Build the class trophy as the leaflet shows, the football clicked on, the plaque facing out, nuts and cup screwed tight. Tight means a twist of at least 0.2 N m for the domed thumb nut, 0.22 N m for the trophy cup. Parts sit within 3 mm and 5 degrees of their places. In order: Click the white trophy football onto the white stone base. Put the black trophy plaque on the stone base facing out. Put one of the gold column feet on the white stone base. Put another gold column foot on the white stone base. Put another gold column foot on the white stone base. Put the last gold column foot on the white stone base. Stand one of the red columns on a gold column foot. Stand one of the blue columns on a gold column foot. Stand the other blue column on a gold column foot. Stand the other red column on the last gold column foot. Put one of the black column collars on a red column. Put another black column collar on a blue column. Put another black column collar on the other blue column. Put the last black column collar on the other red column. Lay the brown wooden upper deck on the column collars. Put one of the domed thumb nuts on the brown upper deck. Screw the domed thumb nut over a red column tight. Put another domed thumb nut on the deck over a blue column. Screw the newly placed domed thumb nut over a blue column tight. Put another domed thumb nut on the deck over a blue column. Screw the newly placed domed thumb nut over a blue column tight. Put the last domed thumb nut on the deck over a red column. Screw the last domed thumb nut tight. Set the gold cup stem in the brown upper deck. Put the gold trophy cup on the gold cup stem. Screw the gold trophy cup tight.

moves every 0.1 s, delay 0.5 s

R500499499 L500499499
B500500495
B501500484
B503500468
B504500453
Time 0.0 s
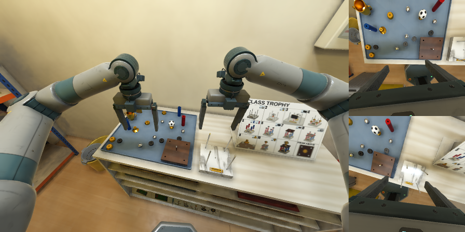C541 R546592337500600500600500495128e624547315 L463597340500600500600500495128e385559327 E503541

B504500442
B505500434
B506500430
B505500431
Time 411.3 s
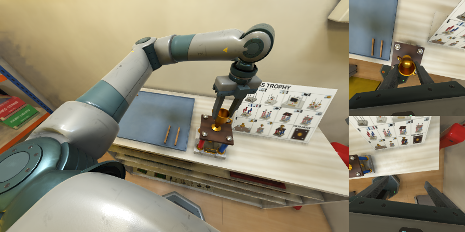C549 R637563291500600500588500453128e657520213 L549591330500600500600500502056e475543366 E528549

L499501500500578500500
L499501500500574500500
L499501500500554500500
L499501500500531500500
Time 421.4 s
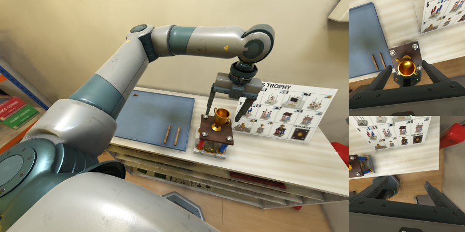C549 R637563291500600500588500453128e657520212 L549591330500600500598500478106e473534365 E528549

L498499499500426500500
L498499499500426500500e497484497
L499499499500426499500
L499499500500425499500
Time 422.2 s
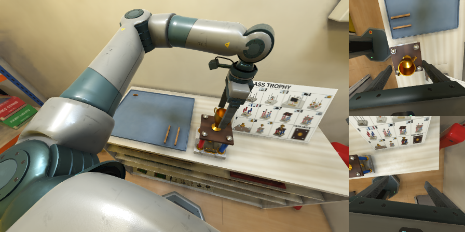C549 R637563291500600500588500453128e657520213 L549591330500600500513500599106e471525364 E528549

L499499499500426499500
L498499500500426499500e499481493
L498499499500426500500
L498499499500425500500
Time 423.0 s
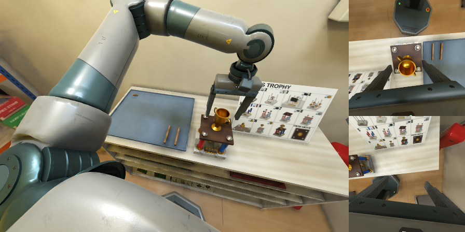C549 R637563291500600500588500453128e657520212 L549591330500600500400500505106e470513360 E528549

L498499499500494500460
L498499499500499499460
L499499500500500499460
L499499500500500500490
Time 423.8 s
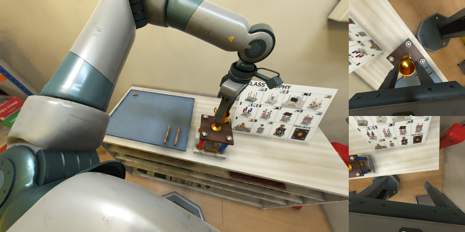C549 R637563291500600500588500453128e657520213 L549591330500600500430500428055e470505357 E528549

L499499500500568500500
L499499500500572500500
L499499500500574500500
L499499500500574500500
L499499500500574500500e502519506
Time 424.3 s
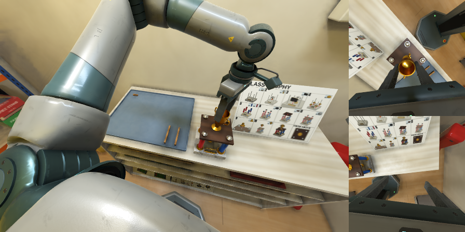C549 R637563291500600500588500453128e657520213 L549591330500600500421500438055e470507357 E528549

L499499500500574500500
L499499500500575500500
L499499500500575500500
L499499500500575500500
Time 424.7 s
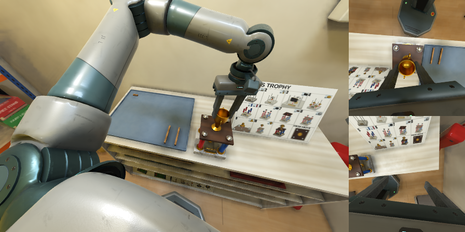C549 R637563291500600500588500453128e657520213 L549591330500600500402500521055e470515361 E528549

L499499500500574500500e503517504
L499499500500574500500
L499500500500574500500
L499500500501574500500
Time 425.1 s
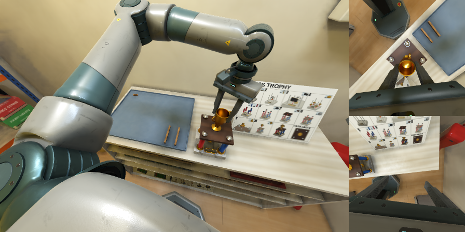C549 R637563291500600500588500453128e657520213 L549591330500600500441500580055e470519362 E528549

L499500500501575500500
L499500500501575500500e503513502
L499500500500575500500
L499500500501574500500
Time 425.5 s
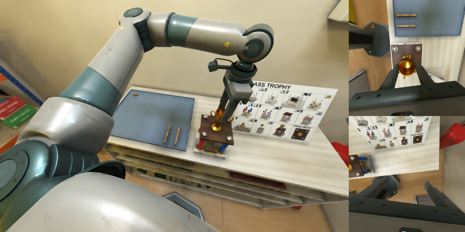C549 R637563291500600500588500453128e657520213 L549591330500600500519500598055e471525364 E528549

L499500500501574500500
L499500500500574500500
L499500500500575500500
L499500500500575499500e503513501
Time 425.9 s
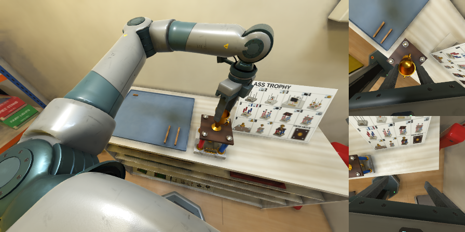C549 R637563291500600500588500453128e657520213 L549591330500600500585500552055e472530365 E528549

L499500500500575499500
L499500500500574499500
L499500500500574500500
L499500500500574500500
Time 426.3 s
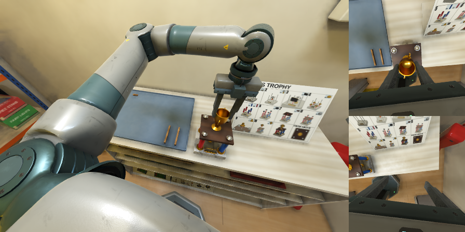C549 R637563291500600500588500453128e657520213 L549591330500600500596500473055e473534365 E528549

L499500500500560499500e502508500
L499500500500538499500
hold
hold
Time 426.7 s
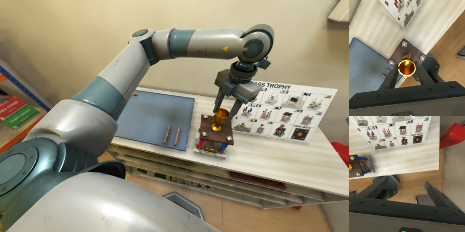C549 R637563291500600500588500453128e657520213 L549591330500600500545500411055e474538366 E528549

hold
hold
L499500500500500500540
L499500500500500500540
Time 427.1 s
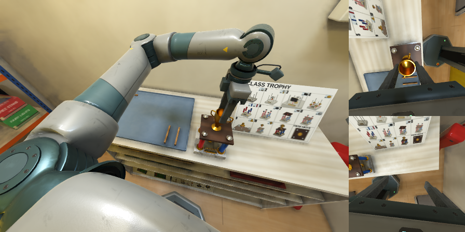C549 R637563291500600500588500453128e657520213 L549591330500600500478500402055e474541366 E528549

L499500499500500500540
L498499499500500499515
hold
hold
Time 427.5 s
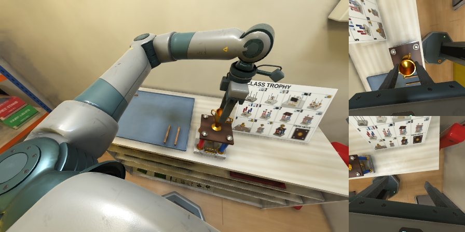C549 R637563291500600500588500453128e657520213 L549591330500600500472500404055e474541366 E528549

L499499499500494500500
L499499499500474500500
L499499499500453500500
L499499499500437500500
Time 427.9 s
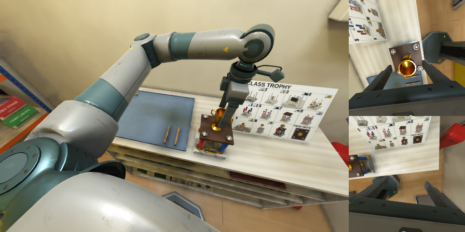C549 R637563291500600500588500453128e657520212 L549591330500600500472500404106e474541365 E528549

L498499500500430500500
L498499500500427500500e496489500
L498499500500426499500
L499499499500425499500
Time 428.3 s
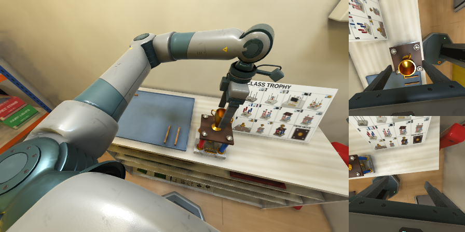C549 R637563291500600500588500453128e657520213 L549591330500600500480500402106e474540366 E528549

L499499499500425499500
L499499499499425500500
L498499500499426500500e498487498
L498499500499426500500
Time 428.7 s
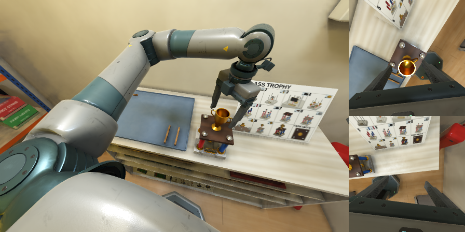C549 R637563291500600500588500453128e657520213 L549591330500600500550500413106e474538365 E528549

L498499500500426499500
L499499499500426499500
L499499499500426500500
L499499499500426500500e499485497
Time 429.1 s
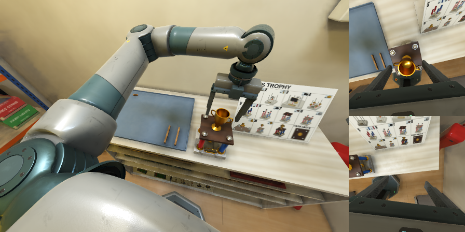C549 R637563291500600500588500453128e657520213 L549591330500600500598500479106e473534365 E528549

L499499500500425500500
L498498500500425499500
L498499499500425499500
L498499499500426500500
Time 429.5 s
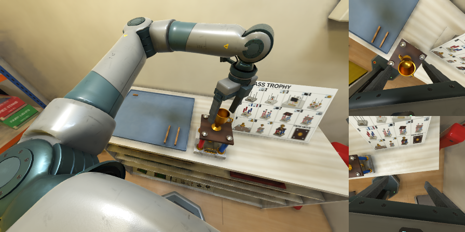C549 R637563291500600500588500453128e657520213 L549591330500600500582500557106e472529364 E528549

L498499499500426500500e500483495
L499499500500426500500
L499499500500426499500
L499499500500426500500
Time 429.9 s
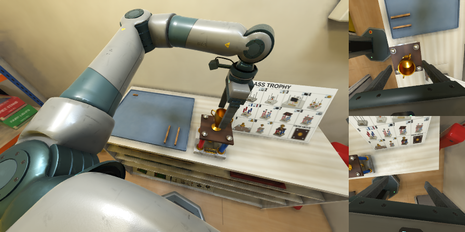C549 R637563291500600500588500453128e657520213 L549591330500600500513500599106e471524363 E528549

L498499500500426500500e500481493
L499499500500426500500
L498499499500425500500
L499499499500425500500
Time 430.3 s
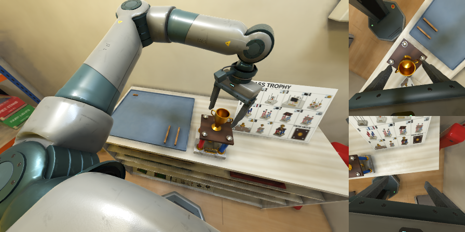C549 R637563291500600500588500453128e657520213 L549591329500600500436500577106e471519362 E528549

L498499499500431500500
L498499499500451500500
L499499500500473500460
L499499499500489500460
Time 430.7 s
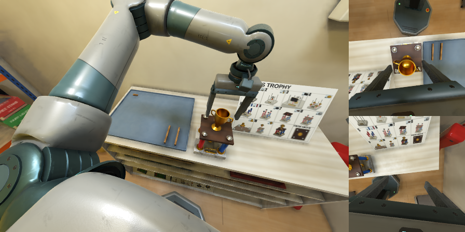C549 R637563291500600500588500453128e657520213 L549591330500600500400500505106e470513360 E528549

L499499500500497500460
L498499500500500499460
L498499500500500499460
L499499500500500500490
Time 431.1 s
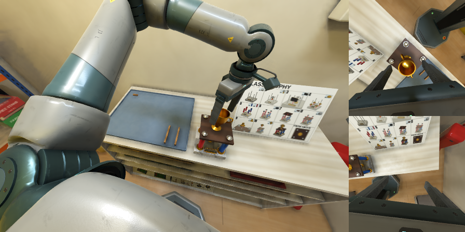C549 R637563291500600500588500453128e657520213 L549591330500600500424500435106e470507357 E528549

L499499500500505500490
L499499500500525500490
L499499500500547499500
L499499500500564499500e500518508
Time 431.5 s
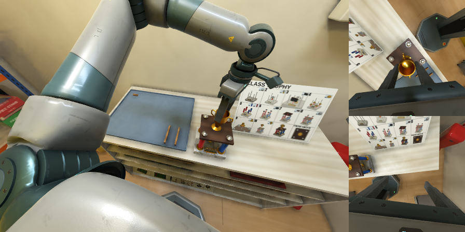C549 R637563291500600500588500453128e657520213 L549591330500600500430500428055e470506357 E528549

L499499500500571500500
L499499500500574500500
L499499500500574499500
L499499500500574499500
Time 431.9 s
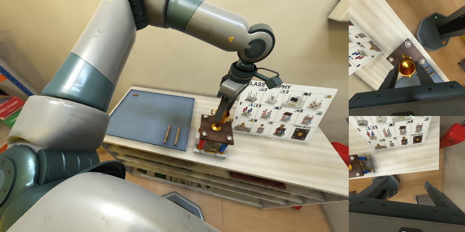C549 R637563291500600500588500453128e657520213 L549591330500600500425500433055e470507357 E528549

L499499500500574500500
L499499500500574500500e501519506
L499499500500575500500
L499499500500575500500
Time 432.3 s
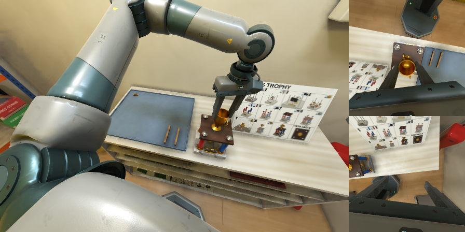C549 R637563291500600500588500453128e657520213 L549591330500600500400500501055e470512360 E528549

L499499500500575500500
L499499500500574500500e502517504
L499499500500574500500
L499499500500574500500
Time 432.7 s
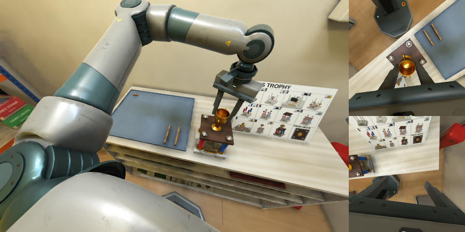C549 R637563291500600500588500453128e657520213 L549591329500600500433500574055e471519362 E528549

L499499500500575500500
L499499500500575500500e502515503
L499499499500574500500
L499500499500574500500
